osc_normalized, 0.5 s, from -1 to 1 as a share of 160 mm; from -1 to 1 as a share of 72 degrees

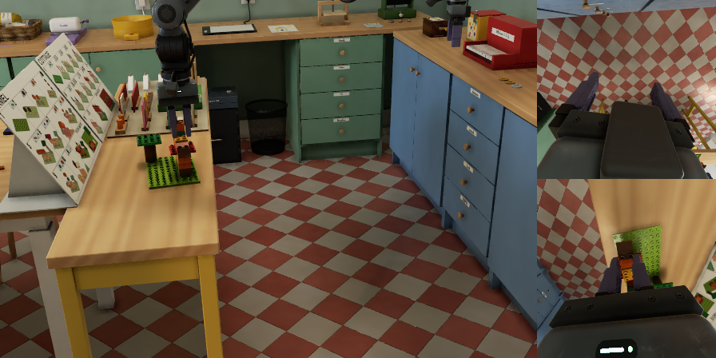R -262 -630 893, 0 0 -100, -94 -34 1, 23. L 495 170 946, 0 0 -100, 0 -100 0, 94. Base. Camera 155 -2036 1389, -13 91 -40, 99 13 -4

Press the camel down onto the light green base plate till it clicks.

[0.001, 0.001, -0.103, 0.002, -0.001, 0.000, 0.82, 0.000, 0.000, 0.000, 0.000, 0.000, 0.000, -1.00, 0.000, 0.000, 0.000]
